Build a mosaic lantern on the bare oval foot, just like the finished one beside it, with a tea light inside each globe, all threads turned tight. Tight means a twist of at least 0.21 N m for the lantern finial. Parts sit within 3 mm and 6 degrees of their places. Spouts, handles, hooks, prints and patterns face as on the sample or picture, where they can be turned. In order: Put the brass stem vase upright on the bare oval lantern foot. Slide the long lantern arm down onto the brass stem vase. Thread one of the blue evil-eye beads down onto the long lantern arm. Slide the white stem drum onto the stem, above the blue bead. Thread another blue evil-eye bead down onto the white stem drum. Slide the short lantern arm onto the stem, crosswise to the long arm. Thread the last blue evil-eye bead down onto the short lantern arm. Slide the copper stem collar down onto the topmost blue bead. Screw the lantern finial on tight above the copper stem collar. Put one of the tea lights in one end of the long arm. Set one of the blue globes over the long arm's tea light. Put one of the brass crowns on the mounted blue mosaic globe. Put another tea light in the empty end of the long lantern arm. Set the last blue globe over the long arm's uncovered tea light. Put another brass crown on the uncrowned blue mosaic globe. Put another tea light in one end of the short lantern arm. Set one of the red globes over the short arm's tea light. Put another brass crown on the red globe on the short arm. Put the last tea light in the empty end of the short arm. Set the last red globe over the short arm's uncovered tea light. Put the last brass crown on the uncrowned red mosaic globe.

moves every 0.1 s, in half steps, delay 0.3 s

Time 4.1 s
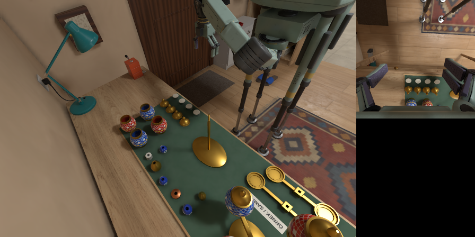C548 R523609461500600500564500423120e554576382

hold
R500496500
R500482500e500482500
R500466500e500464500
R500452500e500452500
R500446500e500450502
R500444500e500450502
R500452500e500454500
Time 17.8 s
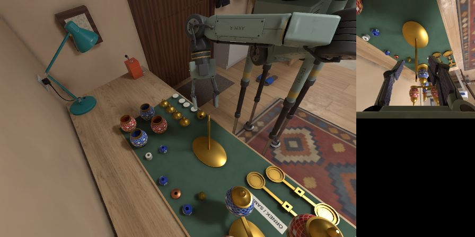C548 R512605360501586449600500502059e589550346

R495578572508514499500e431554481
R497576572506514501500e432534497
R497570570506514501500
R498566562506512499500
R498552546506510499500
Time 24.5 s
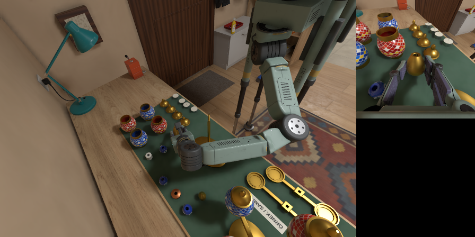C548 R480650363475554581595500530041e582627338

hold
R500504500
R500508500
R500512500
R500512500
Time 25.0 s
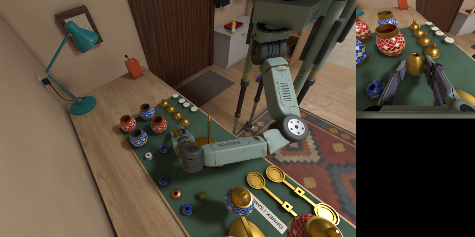C548 R480651362474553581595500530041e582629339

R500510500
R500508500
R500506500
hold
hold
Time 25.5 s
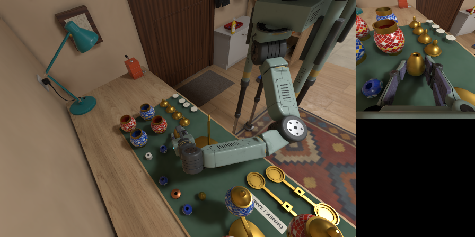C548 R480654363474553581595500530041e582630339

hold
R500500500500500500517
hold
hold
hold
hold
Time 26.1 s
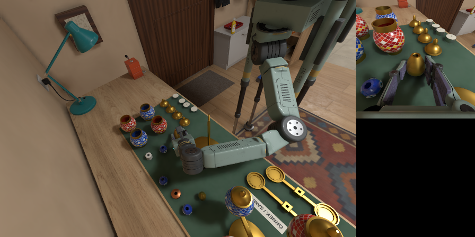C548 R480655363474553581595500530042e582630339

hold
R500492500
R500480500
R500468500
R500462500
R500462500
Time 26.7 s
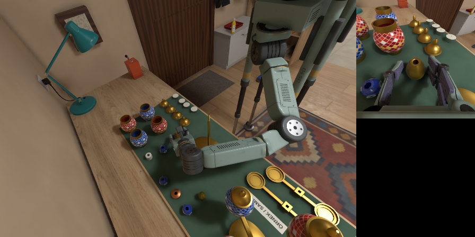C548 R480654363474553581595500530059e582630339

R500462500
R500462500
R500460500
R500464500
R500466500
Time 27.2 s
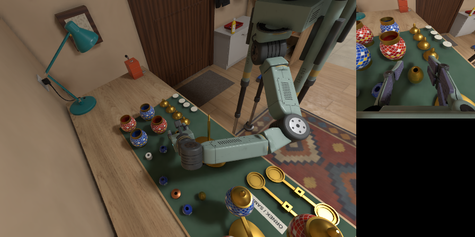C548 R480646362474553581595500530059e582626338

R500476502
hold
R500498500
hold
hold
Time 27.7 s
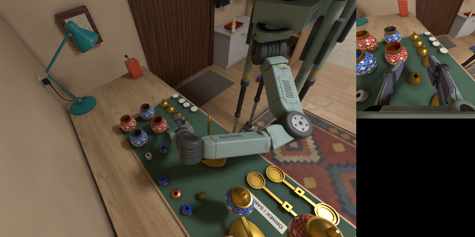C548 R480636363474553581595500530058e581622337

R500482500496500500500
R500464500490502497500
R500458502480504494500e491440487
R500466502473504491500
R500478502465504491500
R500490502463504490500
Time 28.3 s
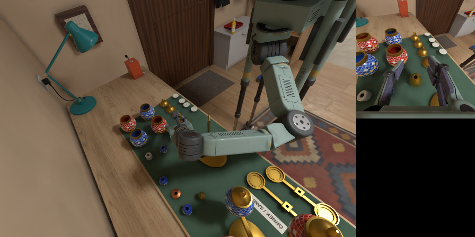C548 R480632362475556579595500530059e581619336

R500498502463504490500
R500500502463504490500
R502504502463504490500
R502506502463504490500
R500508502463506490500
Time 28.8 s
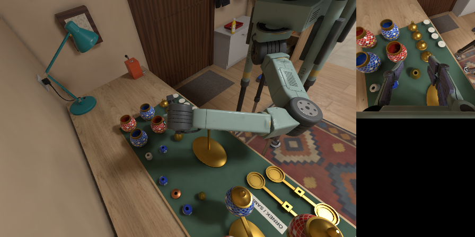C548 R480627363483578560597501526058e578602333

R498510502463504490500
R500512500463504490500
R500512502463504492500
R500512502463506492500
R500512502463506492500
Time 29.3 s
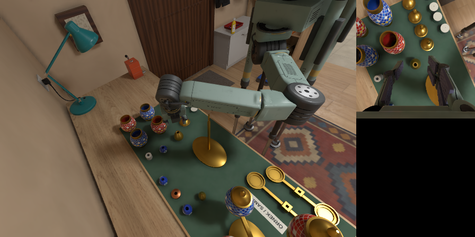C548 R480629364493595531598500522059e573588334

R500514502463504492500
R500514502462504494500
R500514500462504494500
R500514500462504494500
R500516502462504494500
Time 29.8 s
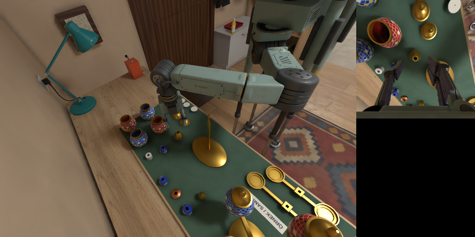C548 R480633364501600498598500518058e566577338

R500516502462504494500
R500514502464504495500
R500514502466506495500
R498510502474504498500
R500506502482502498500
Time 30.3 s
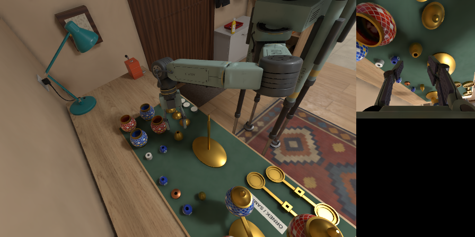C548 R480637364505593464599500514059e556568343

R500502500
hold
R500500500500500500500
hold
hold
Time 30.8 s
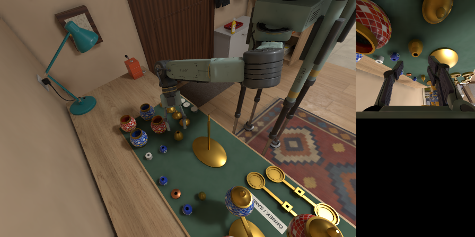C548 R480639365506584446599500511059e548565348

hold
R500516500
R500532498
R500542498
R500544500
R500544502
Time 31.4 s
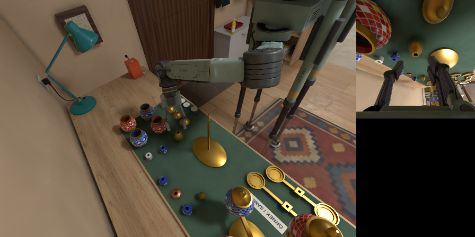C548 R480640365506584446599500511058e548566348

R500544500
R500536500
R500526500
R500512500
R500504500
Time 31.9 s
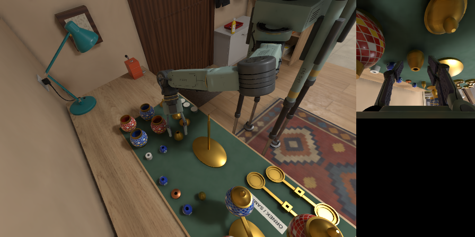C548 R480651364506584446599500511059e545571347

hold
hold
R500500500500500500476
hold
hold
hold
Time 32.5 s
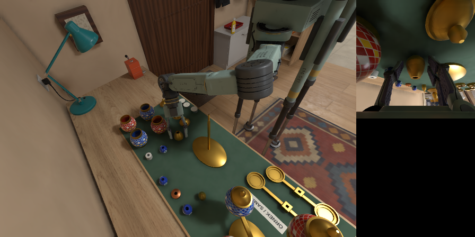C548 R480655364506584446599500511059e545573347

hold
hold
hold
hold
R500490500
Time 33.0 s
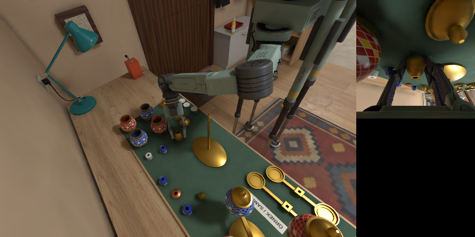C548 R480655364506584446599500511044e545573347

R500472500
R502444498
R506418497
R511402493
R517394488
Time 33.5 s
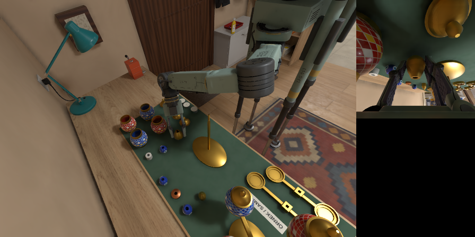C548 R480652364506584446599500511044e545572347

R524396484
R530394481e552454503
R534400479e552466499
R539400476e553486489
R543404472498498498500e553490489
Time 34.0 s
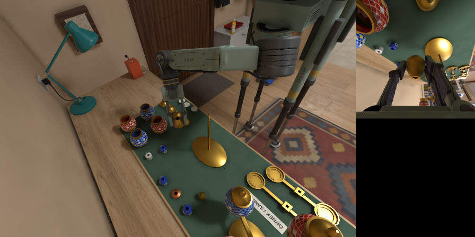C548 R483628362506584446599500511044e555558348

R547408468
R552412463
R560420462500498500500
R566436456
R573454453
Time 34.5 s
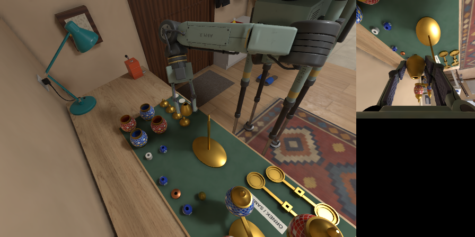C548 R495600355506584446599500512044e570552346

R562482460
R539510476
R515522489
hold
R500504500500498500500
